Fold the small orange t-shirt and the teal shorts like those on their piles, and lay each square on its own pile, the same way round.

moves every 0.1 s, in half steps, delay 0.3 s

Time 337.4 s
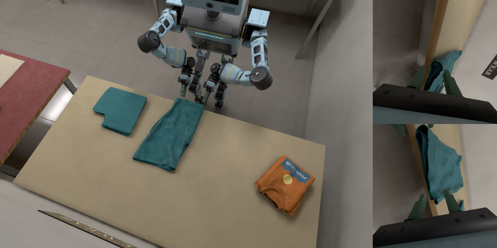C563 R479806452483549415483413453044e438723485 L513806440460550423483413453043e586743436

R496508496500500500505e506500498 L496508496500500500515
R496510496e510494496 L494508494
R496508494e514490496 L494506494
R496508494e514490496 L494506494
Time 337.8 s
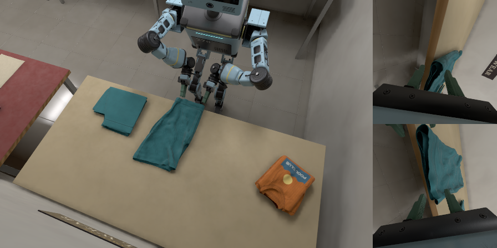C563 R479807452483549415483413453051e438723485 L513807440460550423483413453056e586743436

R494508494e516490496 L494506494
R496508494e514494496 L496506494
R496506492e508494498 L496508492500500500503
R496506492502502500500 L496508492
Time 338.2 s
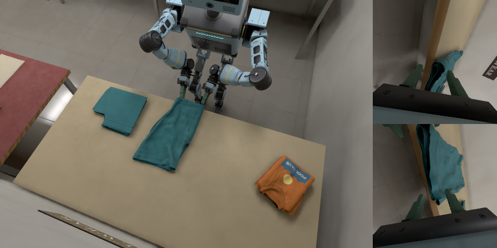C563 R478809450483550415483413453051e441722484 L512808438460550423483413453060e586744436

R496504492 L494504492
R496504492e504498500 L494502490
R496504490e506498500 L496504490
R498502490e502498500 L498504490
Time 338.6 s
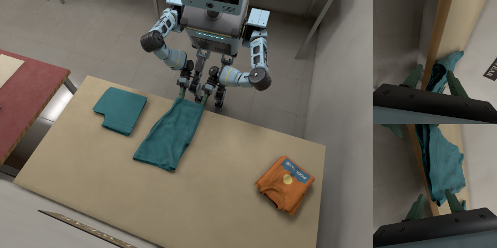C563 R477810449482550415483414453051e443721484 L511810437460550423483413453061e585744436

R498502490 L496502490
R496504490 L496506492
R496504490 L496506492
R498502490 L498502492
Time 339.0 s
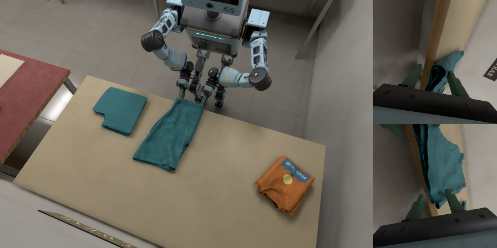C563 R476811447482550415483414453051e443720484 L510810434460549423483413453063e586745436

L500500494
hold
hold
hold
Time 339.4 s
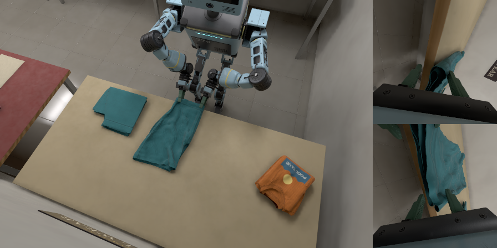C563 R476811444482550415483414453051e443720484 L509811433460550423483413453063e586745436

hold
R498498500500500500496
R498498498500500500490
R498498498
R500498498502500500495
R500498500
R500498498500500500495
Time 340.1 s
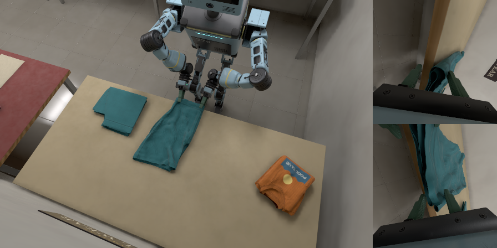C563 R476811444482550415483414453041e442720484 L509811432460550423483413453063e586745436

R500498498
R498498498500498500494
R498498500
R498496498500500500495
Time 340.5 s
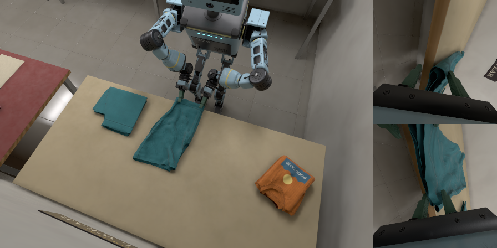C563 R475811444482551416483414452031e442719484 L509811432460550423483413453063e586745436

hold
R498496496500500500490
R498496496500500500490
R498498496500500500494
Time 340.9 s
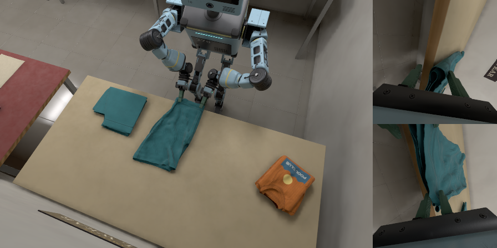C563 R475811444483551416483414451021e442719485 L509811432460550423483413453063e586745436

R500498498500500500494
R500500500
hold
hold
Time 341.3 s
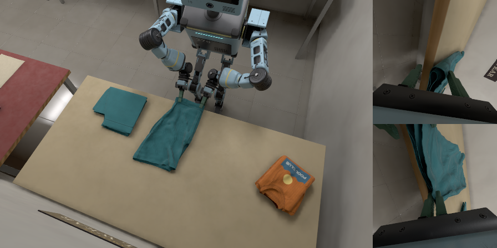C563 R475810444483551416483414451007e441718485 L509811432460550423483413453063e586745436

R500500500500500500490
hold
R500502500
hold
hold
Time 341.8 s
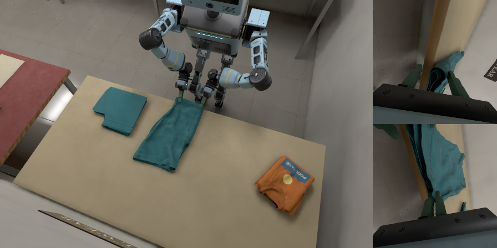C563 R475810444483551416483414451005e441718485 L509811432460550423483413453063e586745436

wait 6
R502500504
R504500508
R504500514502498500500
R506500518
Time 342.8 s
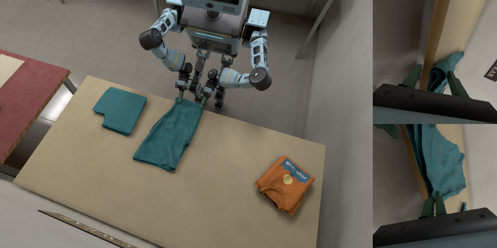C563 R475810444483551416483414451005e441718485 L509811432460550423483413453063e586745436

R506498518502500498500
R506500518504500498500e492504502
R504500514e488508502
R504500510e484510502
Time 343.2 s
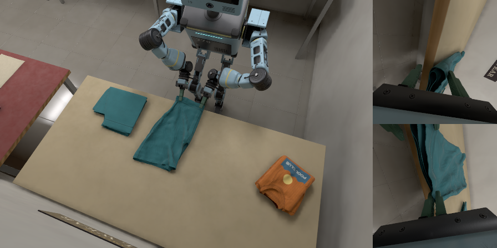C563 R476810447484552416483415450005e441718485 L509811432460550423483413453063e586745436

Re490510502
hold
hold
hold
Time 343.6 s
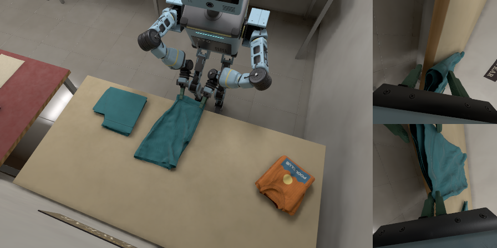C563 R477810449484553417482416449005e439720485 L509811432460550423483413453063e586744436

L498500500500498500492
L498498500500498500486
L498498502
L498498502500500500493
L498498502
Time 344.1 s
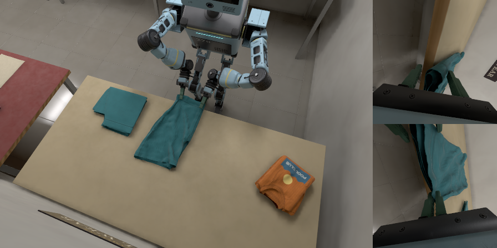C563 R477810449484553417482416449005e438720485 L509811432460550423483413453057e586745436

L498498500500500500493
L498498500
L500498502500500500494
L500496502
